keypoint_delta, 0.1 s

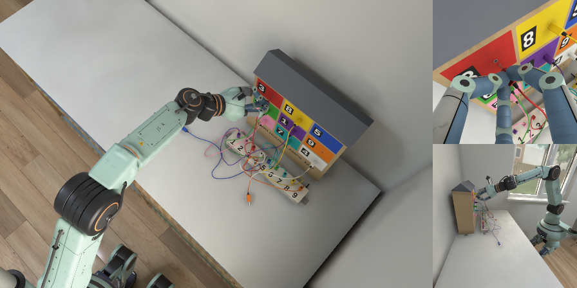R 145 991 538, 84 45 30, -4 60 -80, 0, tips 0 -2 143, 11 4 145, -10 4 145. Base. Camera 1284, 1 92 38, 100 -1 0

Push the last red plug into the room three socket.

R502497503499500505498509490t500512492i477490484m524489483 B500500500
